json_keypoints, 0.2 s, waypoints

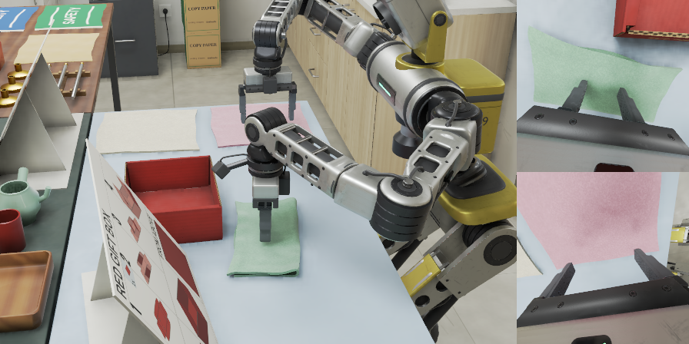R 332 -209 67, 0 0 -100, -100 2 0, 108. L 414 224 31, 0 0 -100, -18 -98 0, 55. Base. Camera 602 1300 739, -14 -87 -48, -99 16 -1
{"right": {"points": [332.0, -209.1, 186.6, 396.1, -210.5, 66.8, 268.2, -208.2, 66.5]}, "left": {"points": [413.0, 224.5, 151.0, 406.9, 187.2, 31.0, 420.2, 261.5, 31.0]}, "base": [0.0, 0.0, 0.000]}

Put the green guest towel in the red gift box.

{"right": {"points": [331.3, -208.6, 186.6, 396.1, -209.8, 67.1, 268.1, -208.9, 66.2]}, "left": {"points": [413.3, 224.9, 143.4, 407.4, 187.5, 23.4, 420.7, 261.9, 23.3]}, "base": [-0.6, 0.0, 0.000]}
